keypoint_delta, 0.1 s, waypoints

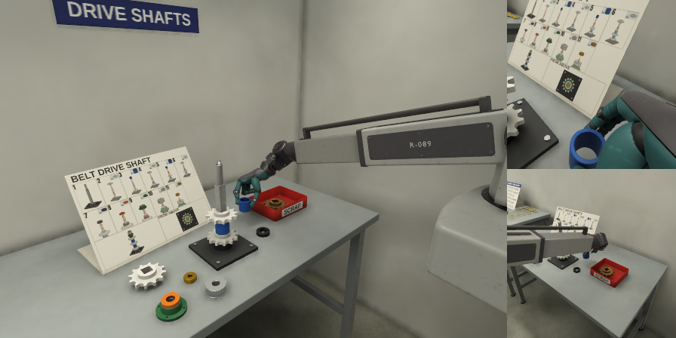R -38 471 991, -19 87 -45, -92 0 39, 37, tips 15 18 122, 23 70 123, 6 71 123, -8 29 71, -16 30 61. Base. Camera 560, 0 33 94, 100 1 0

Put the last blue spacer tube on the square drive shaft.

R495441489487499506514499495t502523494i500489498m500489497r500499496l501500498 B500500500
